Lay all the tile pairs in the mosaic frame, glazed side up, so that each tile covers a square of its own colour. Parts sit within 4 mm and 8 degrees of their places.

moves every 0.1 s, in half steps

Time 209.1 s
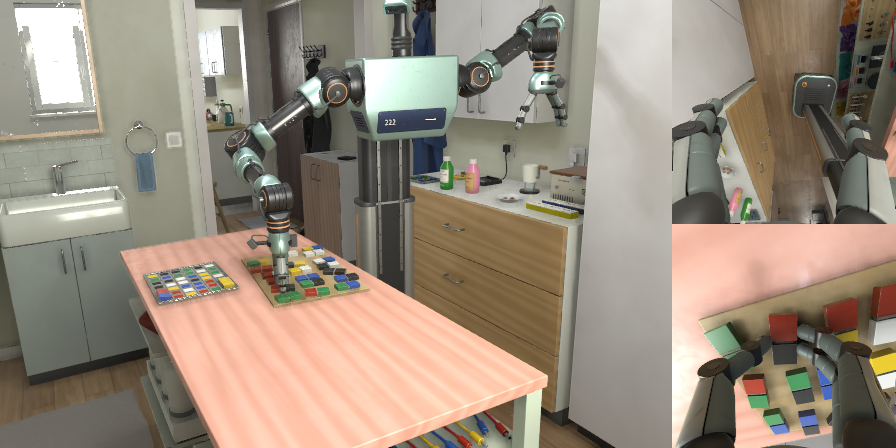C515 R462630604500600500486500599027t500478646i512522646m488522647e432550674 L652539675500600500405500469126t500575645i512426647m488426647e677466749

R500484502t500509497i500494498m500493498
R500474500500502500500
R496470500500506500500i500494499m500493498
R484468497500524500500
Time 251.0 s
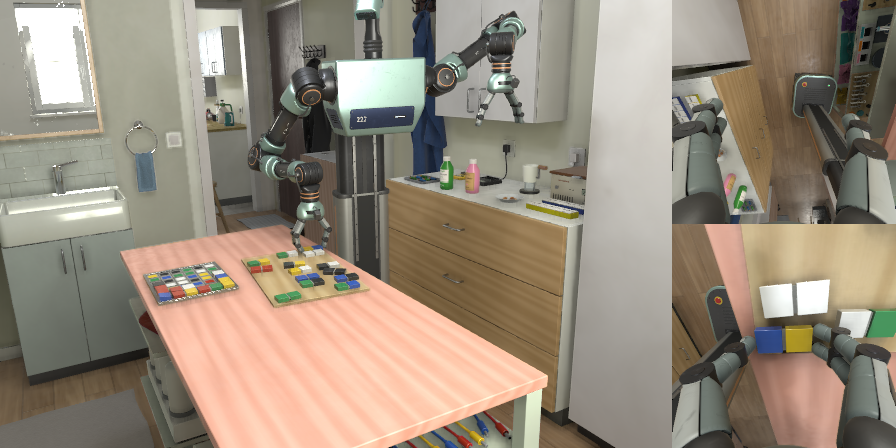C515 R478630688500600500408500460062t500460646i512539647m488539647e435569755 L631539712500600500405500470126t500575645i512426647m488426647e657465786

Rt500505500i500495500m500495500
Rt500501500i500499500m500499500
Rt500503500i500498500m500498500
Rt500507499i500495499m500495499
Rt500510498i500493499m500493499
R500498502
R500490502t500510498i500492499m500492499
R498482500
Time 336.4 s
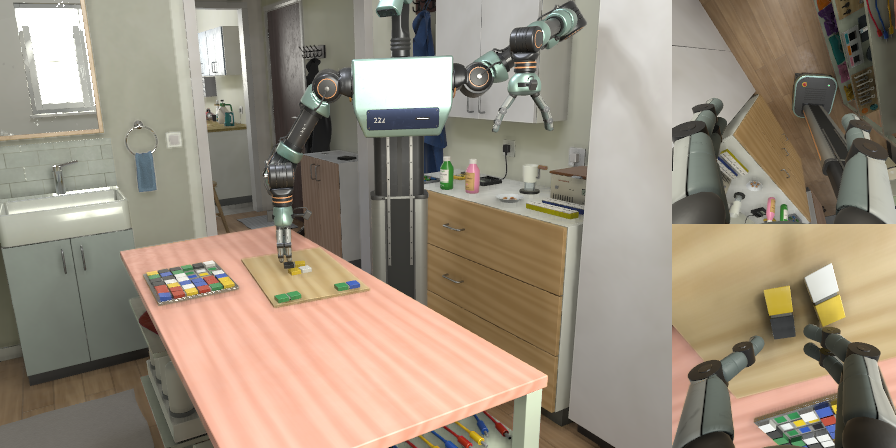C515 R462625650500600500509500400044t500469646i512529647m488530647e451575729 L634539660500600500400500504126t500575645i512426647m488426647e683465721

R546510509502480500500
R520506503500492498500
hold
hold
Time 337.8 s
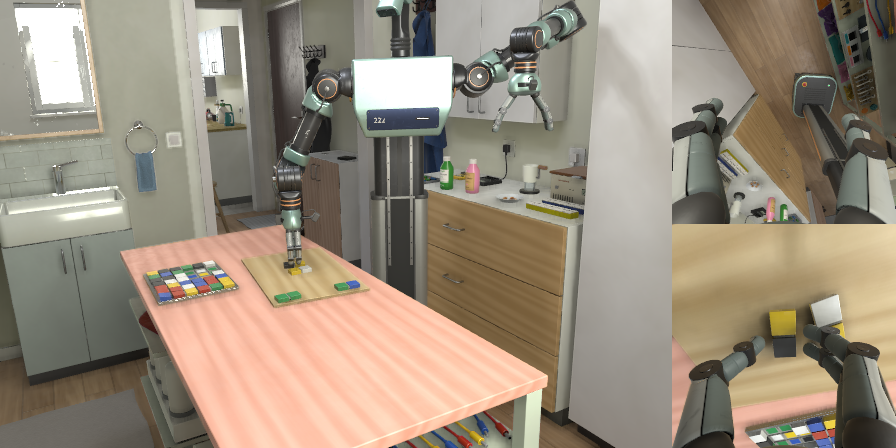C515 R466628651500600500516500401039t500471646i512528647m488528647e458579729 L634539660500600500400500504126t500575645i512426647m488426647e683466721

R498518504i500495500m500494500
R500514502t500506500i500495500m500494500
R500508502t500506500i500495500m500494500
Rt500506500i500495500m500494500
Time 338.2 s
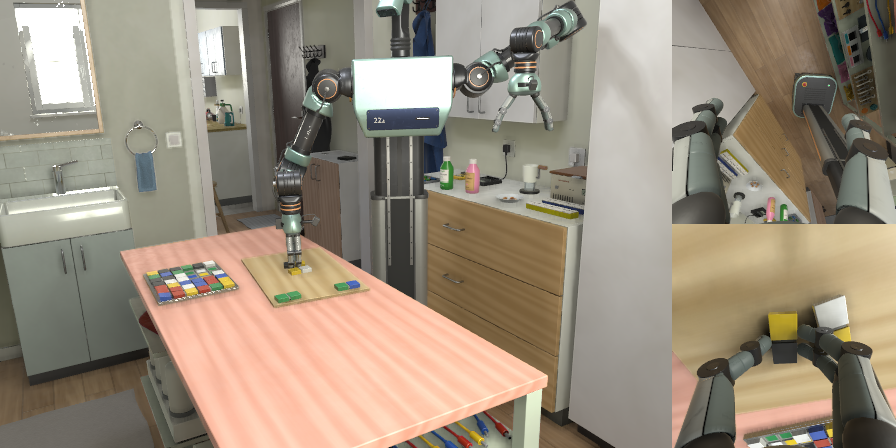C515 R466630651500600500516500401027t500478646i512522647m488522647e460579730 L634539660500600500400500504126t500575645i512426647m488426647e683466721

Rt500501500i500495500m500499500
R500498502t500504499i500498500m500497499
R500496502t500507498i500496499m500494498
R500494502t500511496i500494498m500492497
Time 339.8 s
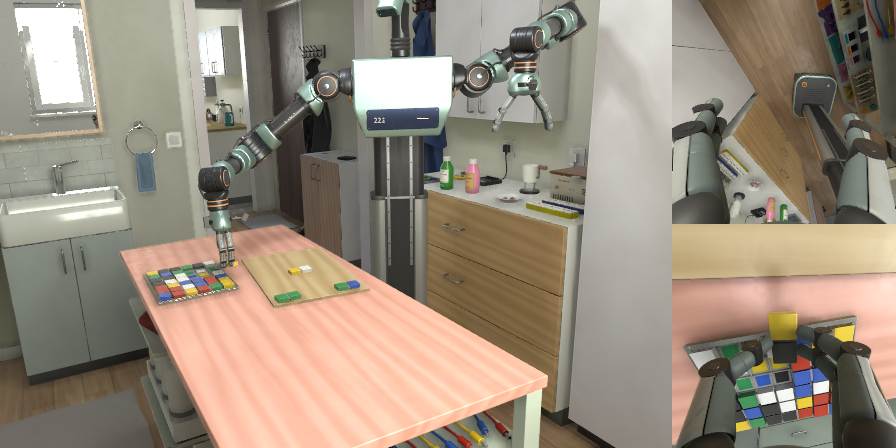C515 R415624636507599488539486409025t500479646i512521646m488521647e431556720 L634539660500600500400500504126t500575645i512426647m488426647e683466721

R395502473482486495500
R419502479488488499500
R457502487
R484500497
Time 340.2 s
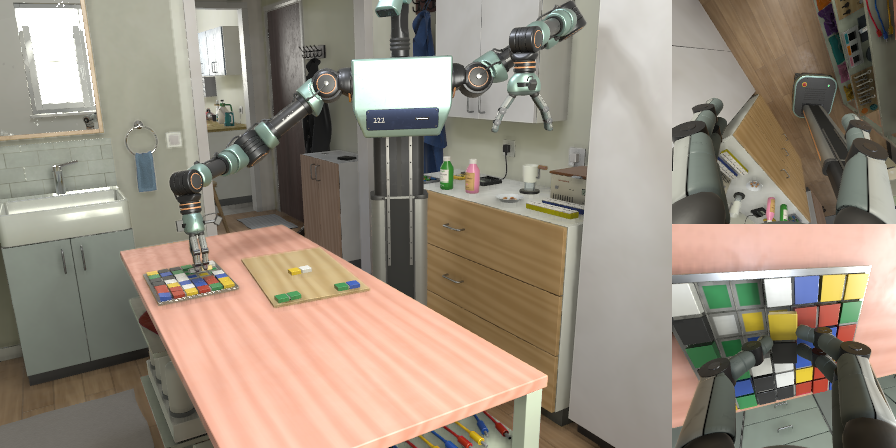C515 R400625632510598481545479413025t500479646i512521646m488521647e431554713 L633539660500600500400500504126t500575645i512426647m488426647e683466721

R500498502
R502498504
hold
hold
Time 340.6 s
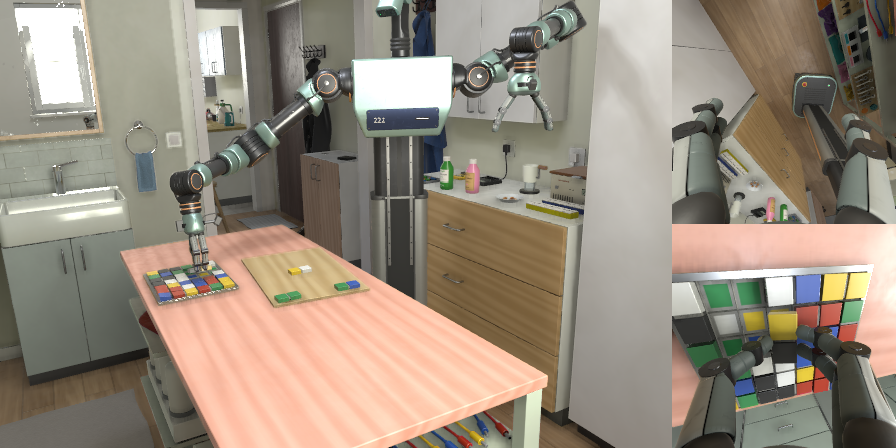C515 R400625632509598481545479413025t500479646i512521646m488521647e431554713 L633539660500600500400500504126t500575645i512426647m488426647e683466721

hold
hold
hold
R504496500
hold
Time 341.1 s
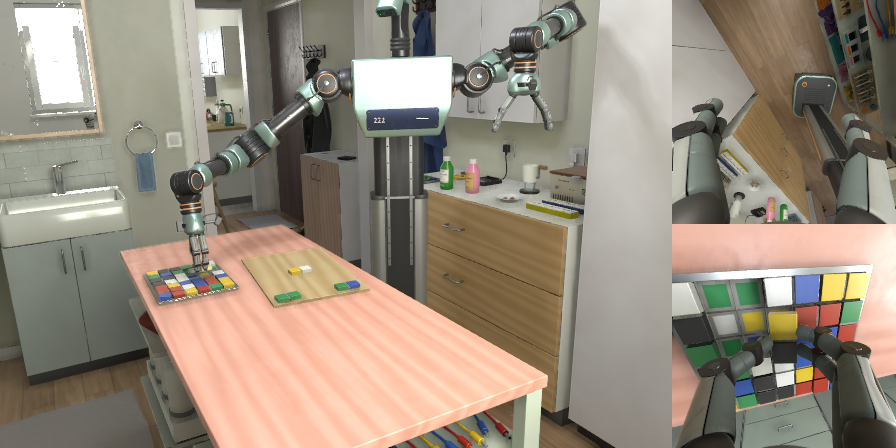C515 R401625632509598481545479413025t500479646i512521646m488521647e431554713 L633539660500600500400500504126t500575645i512426647m488426647e683466721

hold
hold
R500508502500498500500
R500516502500496500500
R500518502
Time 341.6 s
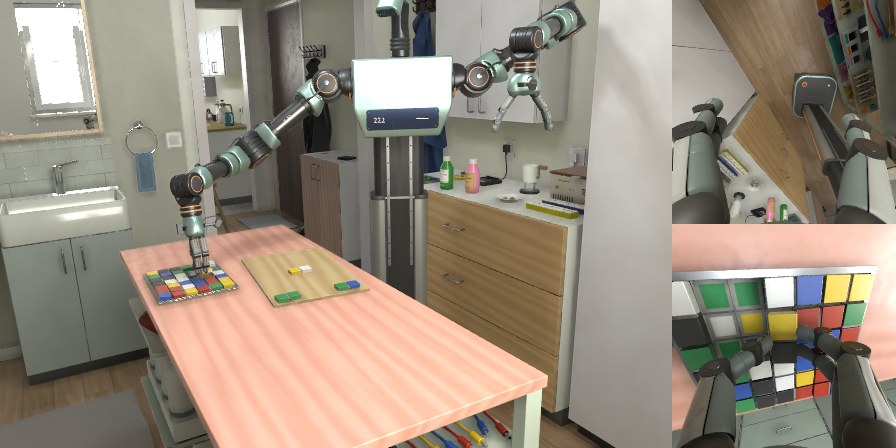C515 R401627632510598482546479414025t500479646i512521646m488521647e432555712 L633539660500600500400500504126t500575645i512426647m488426647e683466721

R500512502
R500506502
hold
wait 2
R502498502t500505498i500496499m500496499
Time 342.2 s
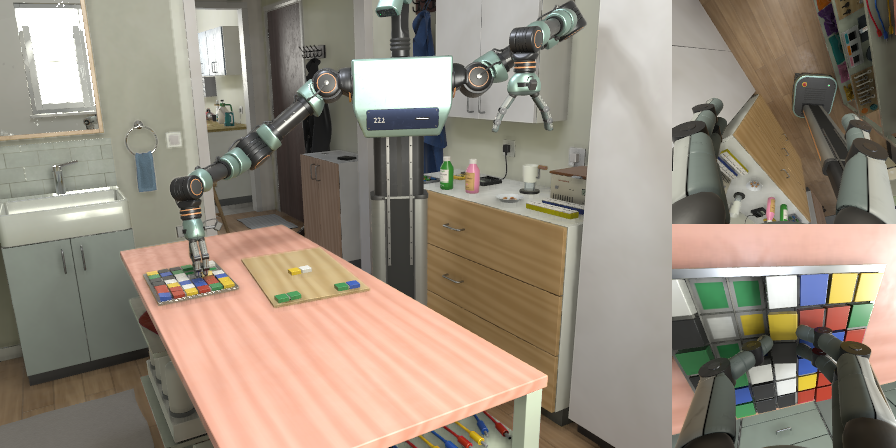C515 R401629632509598482546479414026t500478646i512521646m488521647e433556711 L633539660500600500400500504126t500575645i512426647m488426647e683466721

Rt500499500i500499500m500499500
R502496502t500498500i500502500m500502500
R502490502t500498500i500503500m500503500
R502480502t500497500i500505500m500504500
R508474501t500492500i500508500m500508500
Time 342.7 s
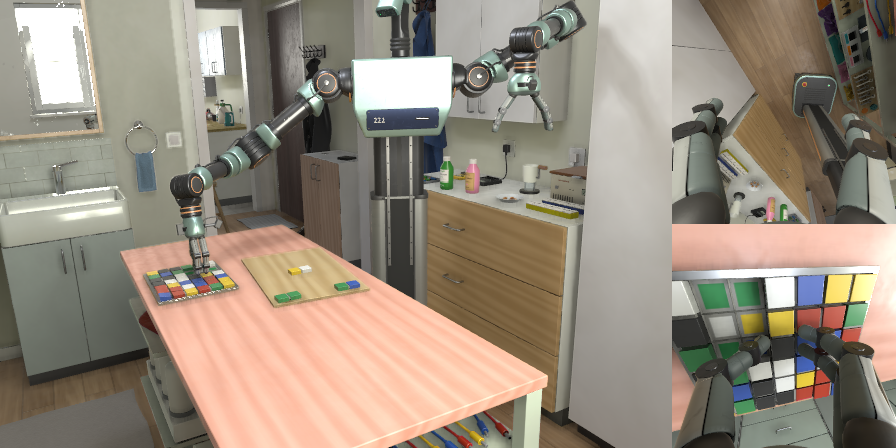C515 R401626631509598482546479414032t500475646i512524646m488524647e432555711 L633539660500600500400500504126t500575645i512426647m488426647e683466721

R532472494t500492500i500507500m500508500
R561474486502502500500
R598482476508502503500
R626488468512504505500
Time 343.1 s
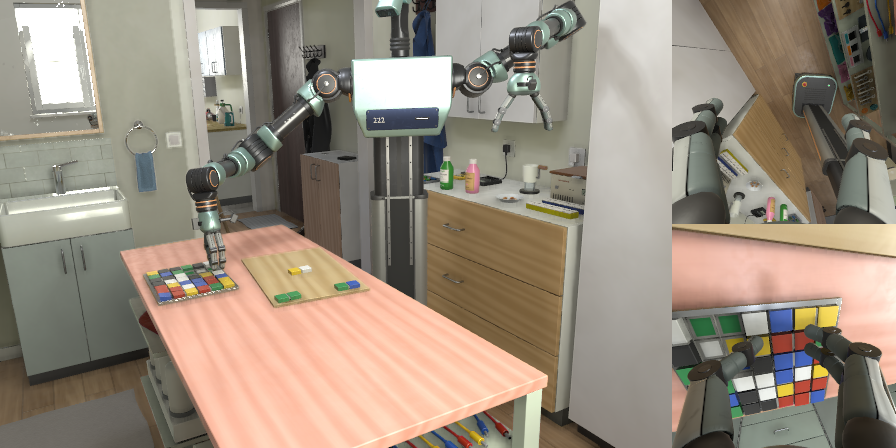C515 R416622628508599485546483413046t500468646i512530646m488531647e433557713 L633539660500600500400500504126t500575645i512426647m488426647e683466721

R637494465514504507500i500501500
R645496461516504507500
R645498461518504507500
R643496463516504507500
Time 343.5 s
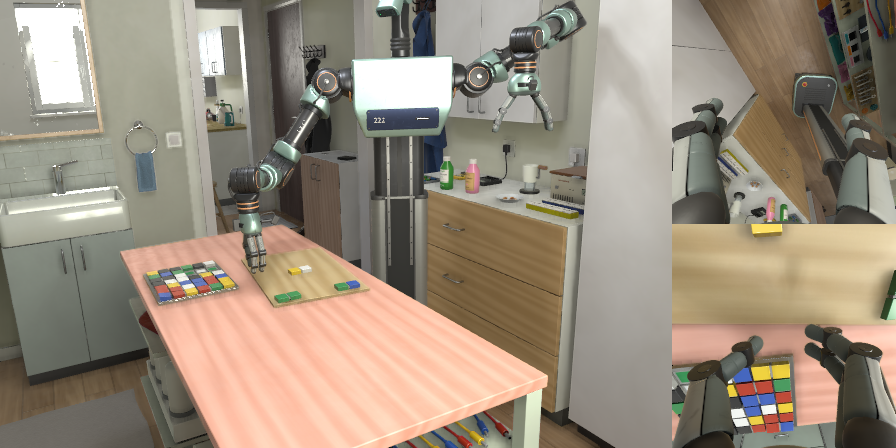C515 R445622620502600496543495410046t500468646i512531646m488531647e451570703 L634539660500600500400500504126t500575645i512426647m488426647e683465721

R643498465510504507500
R641498465506504504500
R639500465
R639504465502504500500
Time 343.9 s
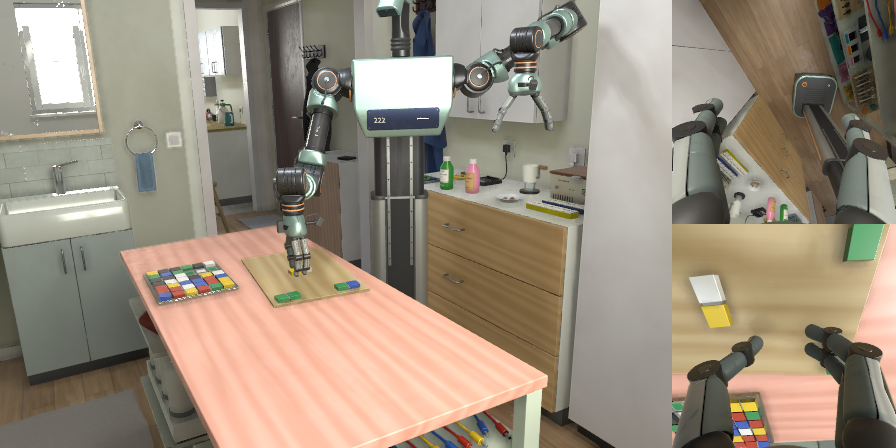C515 R475622612500600500541500409046t500468646i512531646m488531647e477577691 L634539660500600500400500504126t500575645i512426647m488426647e683466721

R638510467500504500500
R632512468500504500500
R612514473
R588514478
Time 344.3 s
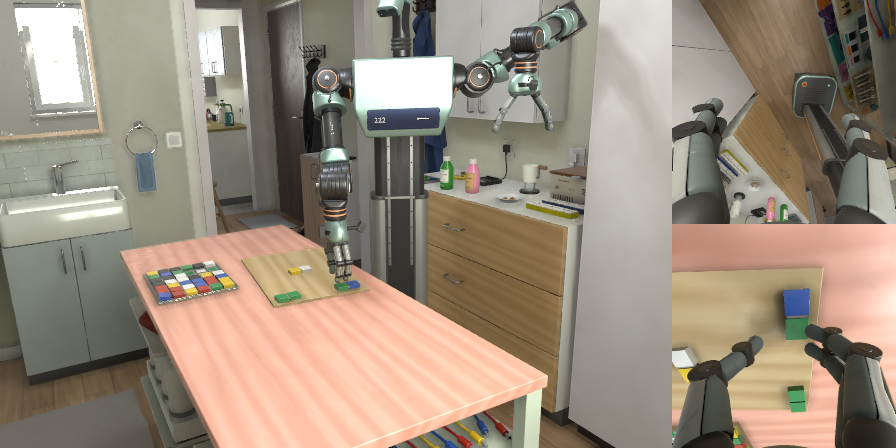C515 R501625606499600501539501408046t500468646i512531646m488531647e499576685 L634539660500600500400500504126t500575645i512426647m488426647e683466721

R549512489
R518506497
R502502502498502498500
R498500502
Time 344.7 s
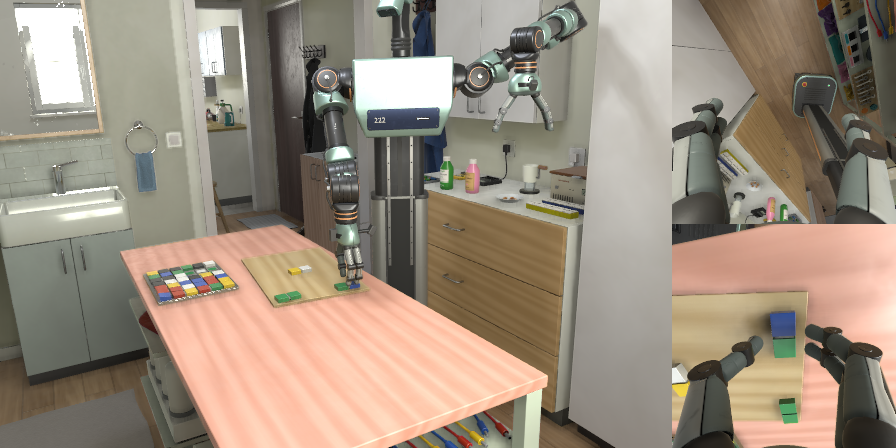C515 R506626604500600500538500408046t500468646i512531646m488531647e504575684 L634539660500600500400500504126t500575645i512426647m488426647e683466721

hold
hold
hold
hold
R496498502
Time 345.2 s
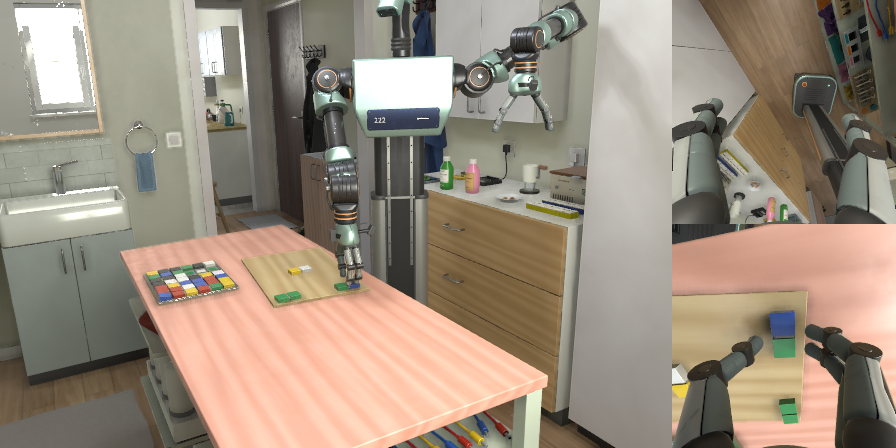C515 R506626604500600500538500407046t500468646i512531646m488531647e504575684 L634539660500600500400500504126t500575645i512426647m488426647e683466721

R494498504
hold
hold
hold
R498508502500498500500t500506499i500495500m500494499
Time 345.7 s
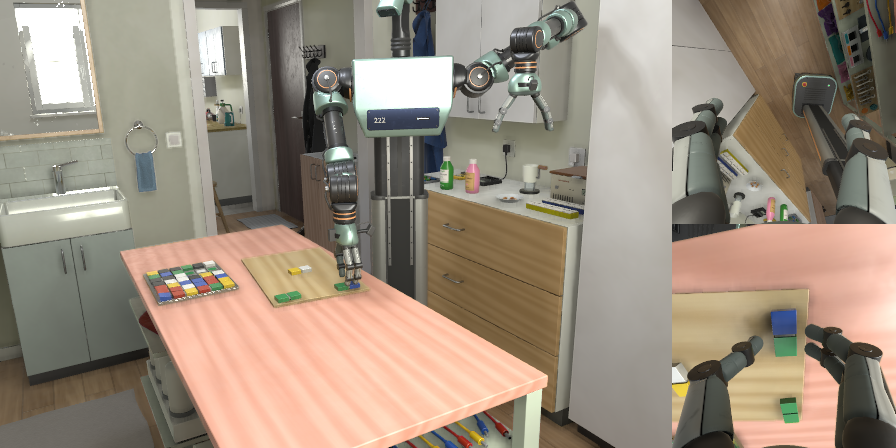C515 R505626604500600500538500407046t500468646i512531646m488531647e504575684 L634539660500600500400500504126t500575645i512426647m488426647e683466721

R498518500
R498518502t500506500m500495500
R498512502t500505500i500495500m500496500
R498506502t500504500i500495500m500496500
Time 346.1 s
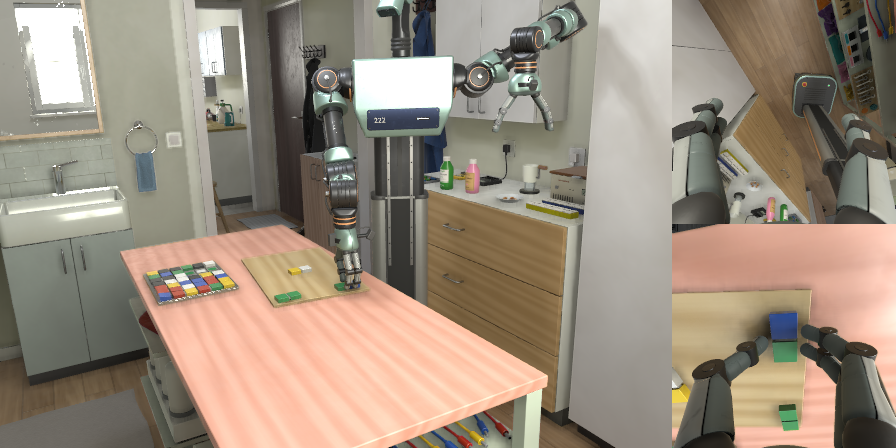C515 R505630604500600500539500408035t500474645i512526646m488526646e503575684 L634539660500600500400500504126t500575645i512426647m488426647e683466721

Rt500505500m500495500
Rt500505500i500495500m500496500
Rt500505500i500495500m500496500
Rt500501500i500499500m500499500
Rt500504498i500498499m500497499
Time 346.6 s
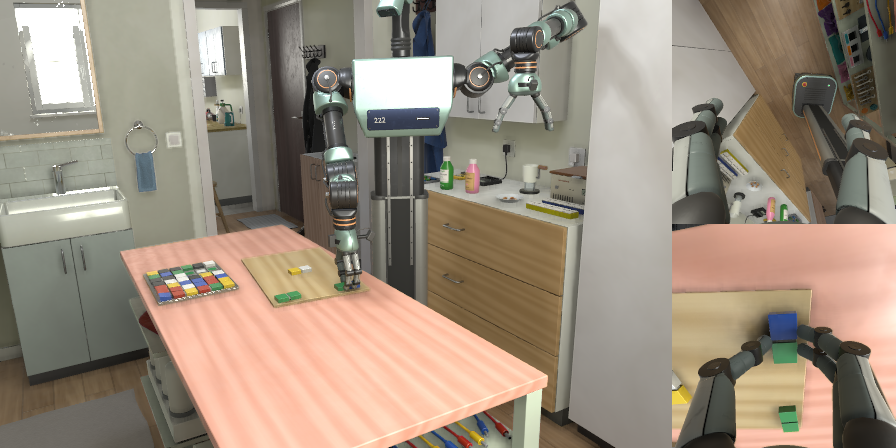C515 R505630604500600500539500408027t500478646i512522647m488522647e503575684 L634539660500600500400500504126t500575645i512426647m488426647e683466721

R500492502t500508497i500495498m500495498
R498484502t500509497i500494498m500493498
R494476504500502500500i500494498
R484472507500506500500i500493498
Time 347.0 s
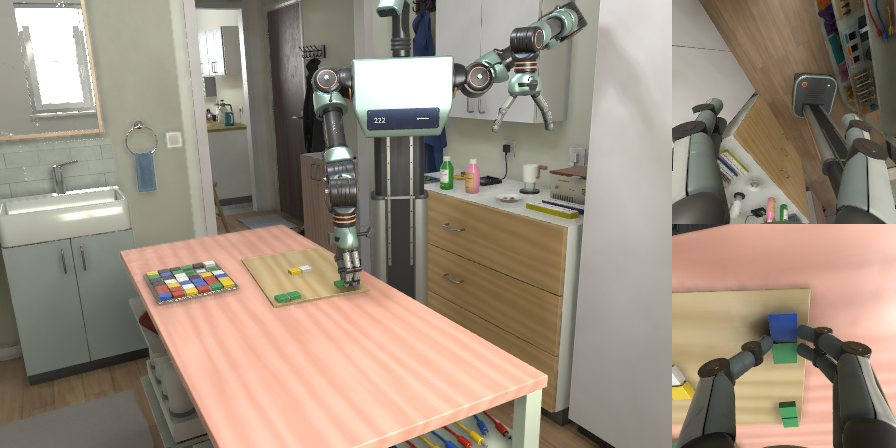C515 R505627604500600500538500408026t500479645i512521646m488521646e503575684 L634539660500600500400500504126t500575645i512426647m488426647e683466721

R455474517500516500500
R422478527500528500500
R394486535500540500500
R375492540500546500500
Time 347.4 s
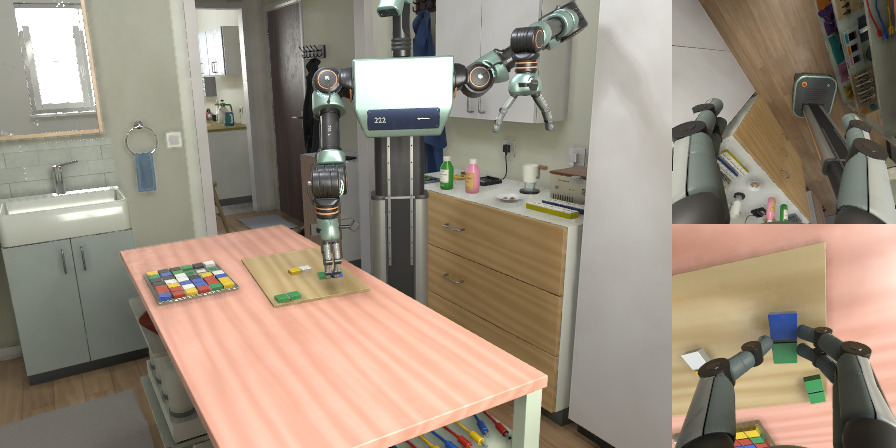C515 R491623609500600500520500402025t500479645i512521646m488521646e493578688 L634539660500600500400500504126t500575645i512426647m488426647e683466721

R371498544500548500500
R371498544500548500500
R369498544500550500500
R371498544500548502500
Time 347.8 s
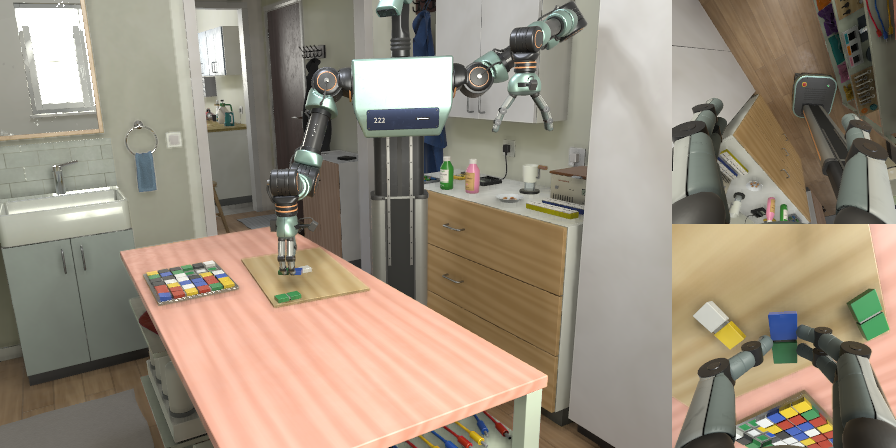C515 R463623618500600500485500401025t500479645i512521646m488521646e470577696 L634539660500600500400500504126t500575645i512426647m488426647e683466721

R373498544498548504500
R373498544494548508500
R373498544491548511500
R373498544489548513500
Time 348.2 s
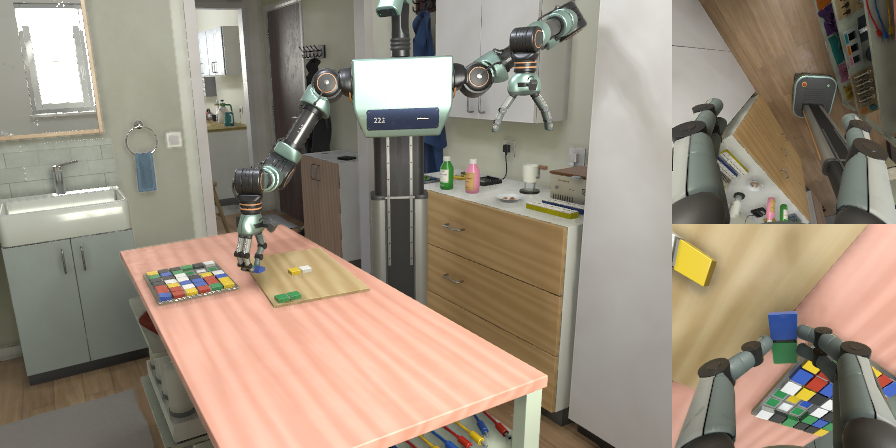C515 R437623626495600497452495412025t500479645i512521646m488521646e449571707 L633539660500600500400500504126t500575645i512426647m488426647e683466721

R375498544489548513500
R377500544487548511500
R377500542487548509500
R379500540488546507500
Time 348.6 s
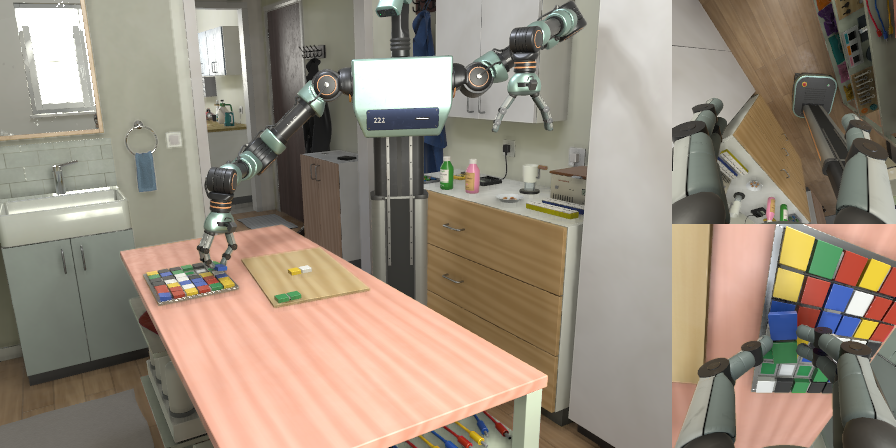C515 R410624635485599492426484435025t500479645i512521646m488521646e435559717 L633539660500600500400500504126t500575645i512426647m488426647e683466721

R398502536490538505500
R420502529492530503500
R455500517496518500500
R481500509498508500500
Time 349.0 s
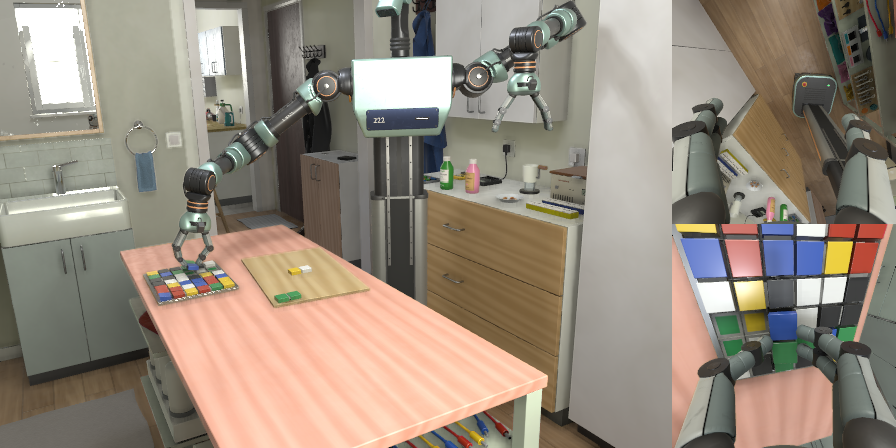C515 R392624640482598491413480454025t500479645i512521646m488521646e429553720 L633539660500600500400500504126t500575645i512426647m488426647e683466721

hold
hold
hold
hold
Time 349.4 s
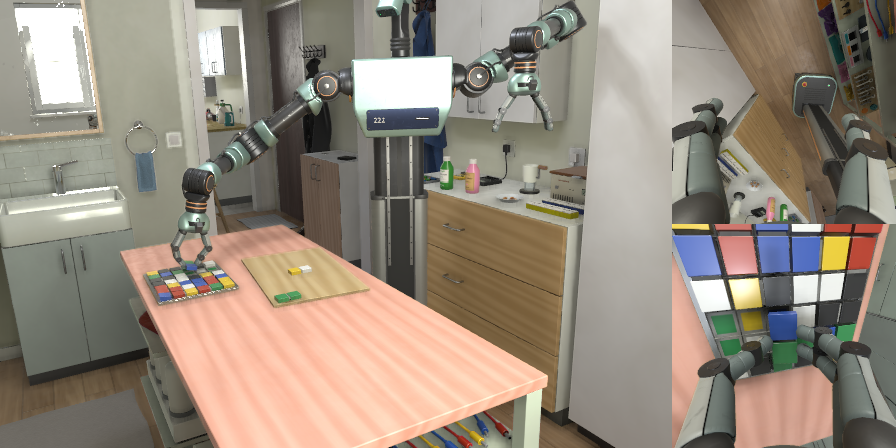C515 R392624641481598491413479455025t500479645i512521646m488521646e429553720 L633539660500600500400500504126t500575645i512426647m488426647e683466721

hold
hold
R504498502
hold
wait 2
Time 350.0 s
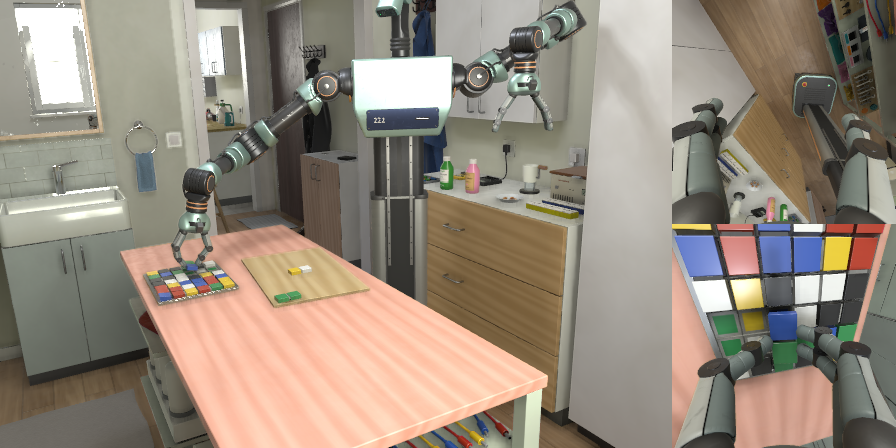C515 R392625641481598491413479455025t500479645i512521646m488521646e429553720 L633539660500600500400500504126t500575645i512426647m488426647e683466721

R502506502
R502516502
R500518502
R500512502
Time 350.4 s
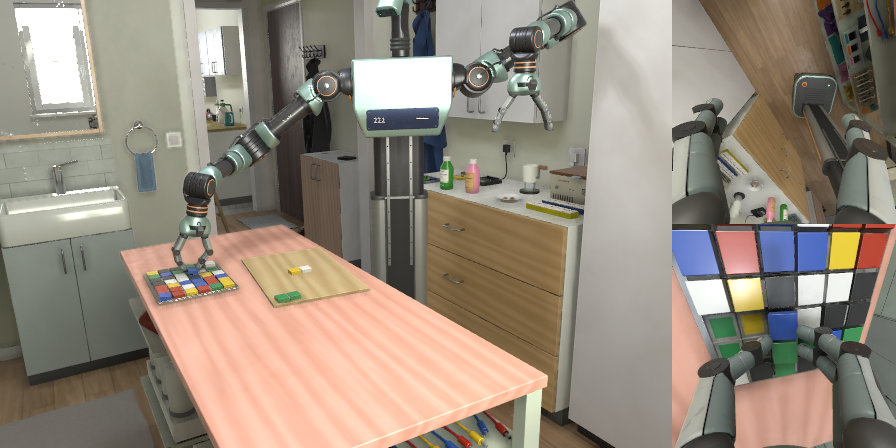C515 R392628641481598491413479455025t500479645i512521646m488521646e430554719 L633539660500600500400500504126t500575645i512426647m488426647e683466721

R502506502
hold
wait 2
R500500502t500504499i500497499m500497499
Rt500501500i500499500m500499500
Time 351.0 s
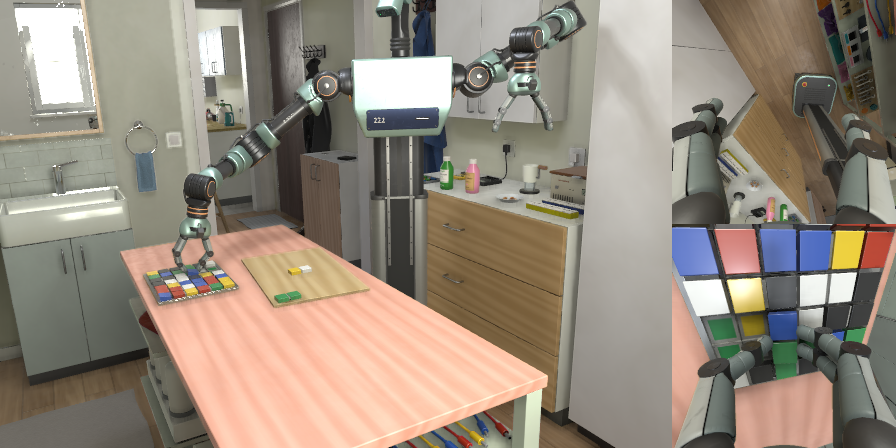C515 R392629641481598491413479455026t500479645i512521646m488521646e431555719 L633539660500600500400500504126t500575645i512426647m488426647e683466721

R500496502t500498500i500502500m500502500
R500488502t500497500i500503500m500503500
R502480502t500496500i500504500m500504500
R510474503498504498500t500492500i500508500m500508500
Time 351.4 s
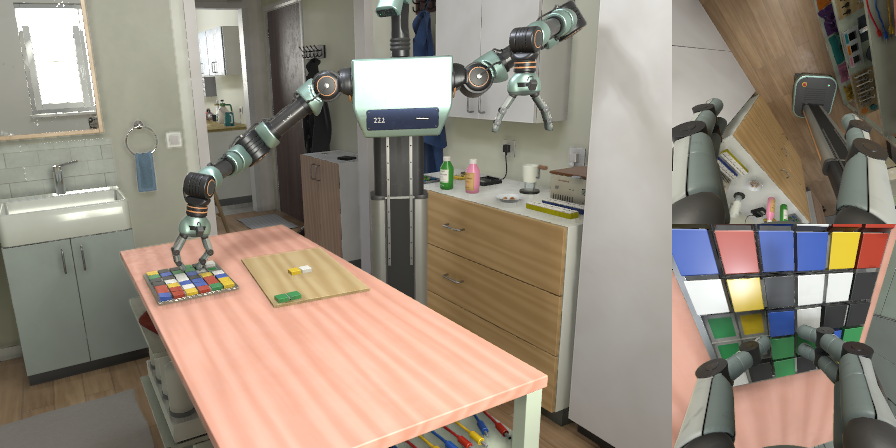C515 R392627641481598491413479455031t500476646i512524646m488524646e430554720 L633539660500600500400500504126t500575645i512426647m488426647e683466721

R534474502496518496500t500492500
R564474500496536494500
R600482496497558486500
R631488494499574478500i500501500
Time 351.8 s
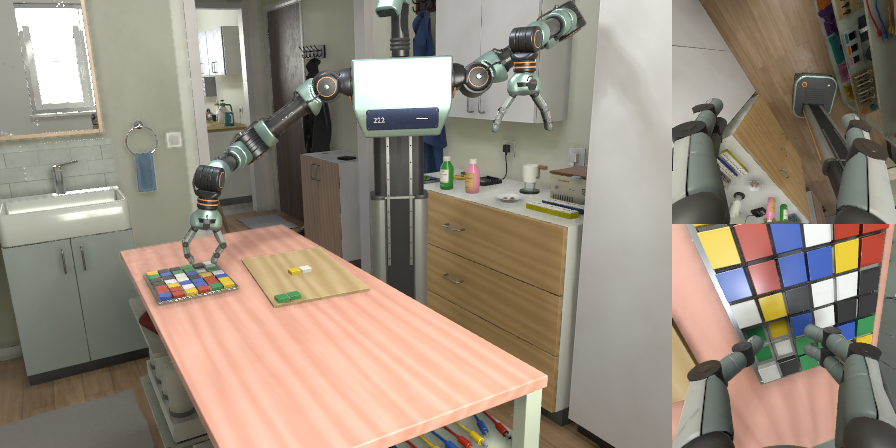C515 R405622640485599492404483478046t500468646i512530646m488530647e429554722 L633539660500600500400500504126t500575645i512426647m488426647e683466721

R645494495502582474500
R649496495504586476500
R649500495503588482500
R647502495503586490500
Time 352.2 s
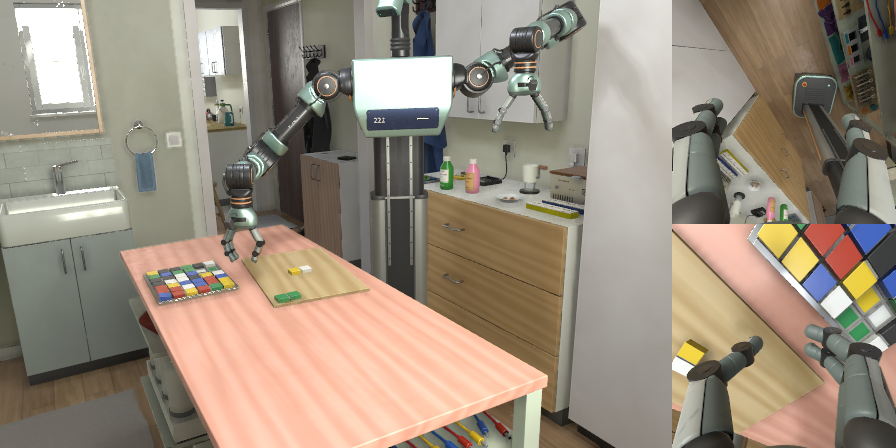C515 R435622639498600499407499537046t500468646i512531646m488531647e439565720 L634539660500600500400500504126t500575645i512426647m488426647e683466721

R647508495500586496500
R645512495500584498500
R620514498500570500500
R592512498500554500500
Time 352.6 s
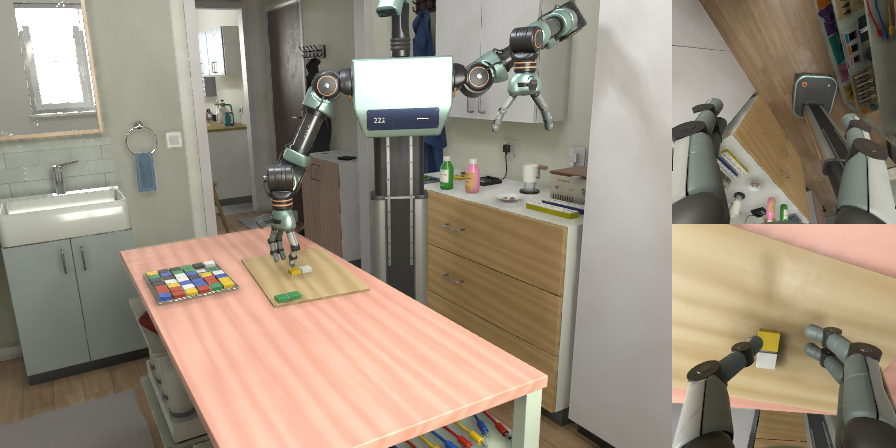C515 R464624638500600500442500581046t500468646i512531646m488531647e462580717 L634539660500600500400500504126t500575645i512426647m488426647e683466721

R554510499500532500500
R520506501500514498500
R502502502
hold
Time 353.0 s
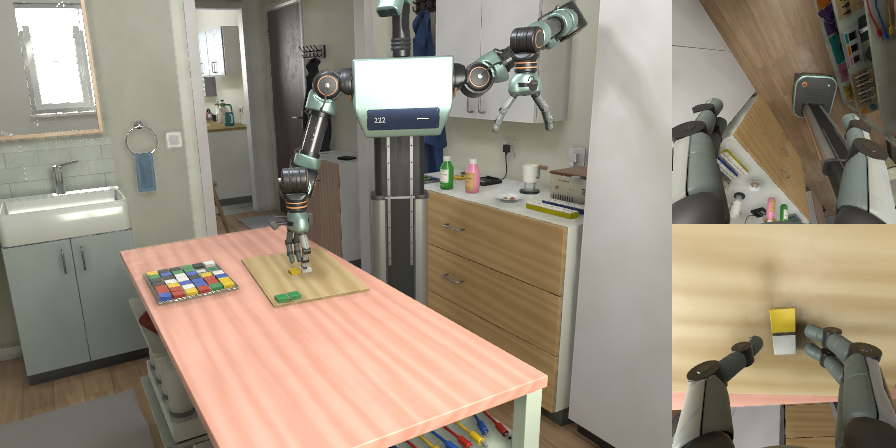C515 R472626638500600500455500589046t500468646i512531646m488531647e470583716 L634539660500600500400500504126t500575645i512426647m488426647e683466721

hold
hold
hold
hold
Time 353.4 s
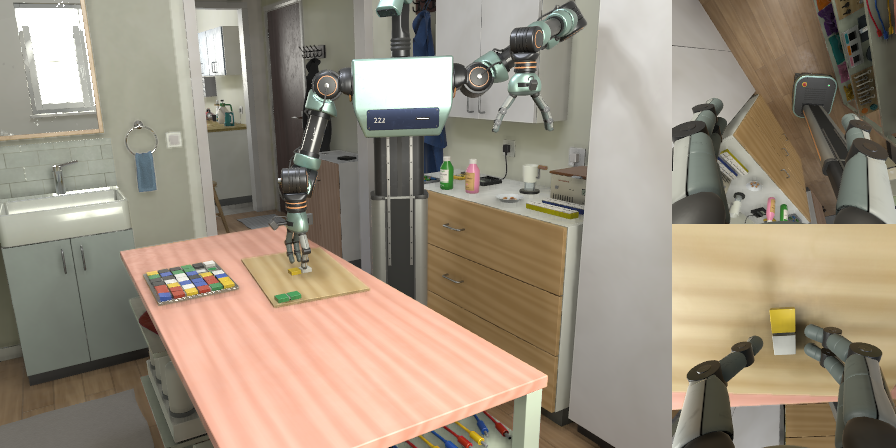C515 R472626638500600500455500589046t500468646i512531646m488531647e470583716 L634539660500600500400500504126t500575645i512426647m488426647e683466721

R498500502
R496500502
hold
hold
hold
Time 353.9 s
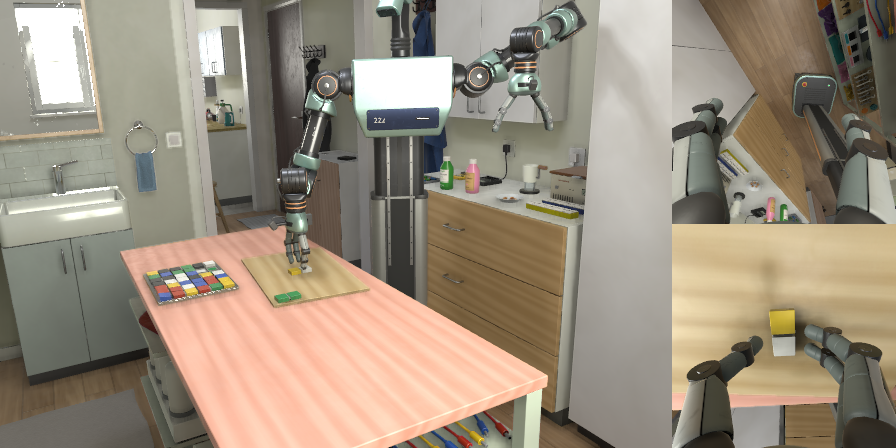C515 R471626638500600500455500589046t500468646i512531646m488531647e470583716 L634539660500600500400500504126t500575645i512426647m488426647e683466721

R500508502t500505500i500495500m500495500
R500518502500500502500
R500520502t500505500i500495500m500495500
R500514502t500506500i500495500m500495500
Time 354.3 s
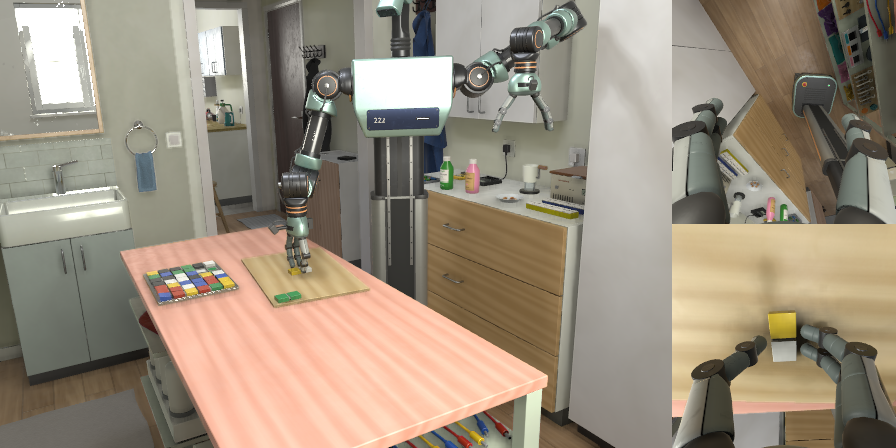C515 R471629638500600500455500589037t500473646i512526646m488526646e471583716 L634539660500600500400500504126t500575645i512426647m488426647e683466721

R500506502t500506500i500495500m500495500
Rt500506500i500495500m500495500
Rt500506500i500495500m500495500
Rt500501500i500495500m500495500
Rt500503499i500498500m500498500
Rt500507497i500496498m500496498
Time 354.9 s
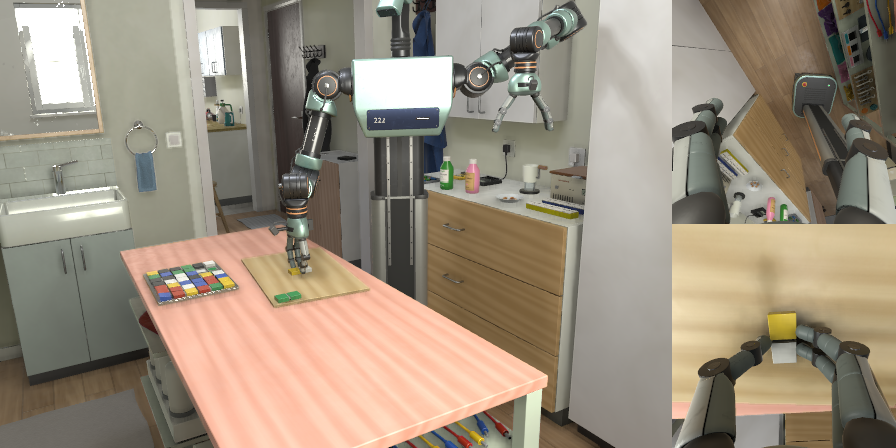C515 R471630638499600500455500589027t500477646i512521647m488521647e472584717 L634539660500600500400500504126t500575645i512426647m488426647e683466721

R500494502t500511496i500495498m500495498
R498488502
R494478502500498500500i500493498m500493498
R488472501500492500500
